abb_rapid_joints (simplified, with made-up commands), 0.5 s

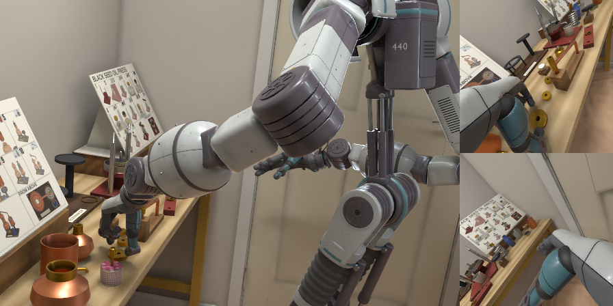R joints -27 13 4 123 56 -30 33, 390 -166 68, 37 83 -42, 87 -46 -16, 119, tips 21 -14 152, 30 130 154, 6 130 154. L joints -48 58 21 114 45 -25 13, 317 545 16, 0 0 -100, -100 9 0, 34, tips 23 -20 139, 23 -96 140, 9 -54 93. Torso joints 556. Base. Camera -663 1419 634, 59 -76 -26, -77 -63 11
T_ROB_R: MoveAbsJ [-27.1,12.8,4.3,122.6,55.6,-29.7,33.4], v10, fine, tool0;
T_ROB_R: g_MoveTo 119.0;
T_ROB_R: Set_thumb [21.3,-13.6,151.9];
T_ROB_R: Set_index [29.9,129.7,153.6];
T_ROB_R: Set_middle [5.8,130.3,154.5];
T_ROB_L: MoveAbsJ [-48.4,57.7,20.6,114.1,45.3,-25.4,13.2], v10, fine, tool0;
T_ROB_L: g_MoveTo 34.0;
T_ROB_L: Set_thumb [23.0,-20.4,139.5];
T_ROB_L: Set_index [23.3,-95.6,140.3];
T_ROB_L: Set_middle [8.7,-54.0,92.8];
Set_torso [555.7];
Set_base [0.0,0.0,0.0];

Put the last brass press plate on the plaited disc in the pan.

T_ROB_R: MoveAbsJ [-27.1,12.8,4.3,122.6,55.5,-29.8,33.5], v10, fine, tool0;
T_ROB_R: Set_thumb [21.2,-13.5,151.9];
T_ROB_R: Set_index [30.0,129.5,153.6];
T_ROB_R: Set_middle [5.7,130.2,154.5];
T_ROB_L: MoveAbsJ [-45.4,57.4,17.1,111.9,44.4,-24.3,12.9], v40, fine, tool0;
T_ROB_L: Set_thumb [22.9,-20.4,139.5];
T_ROB_L: Set_index [22.8,-95.5,140.3];
T_ROB_L: Set_middle [8.7,-54.1,92.9];
Set_base [-0.1,-0.1,0.0];
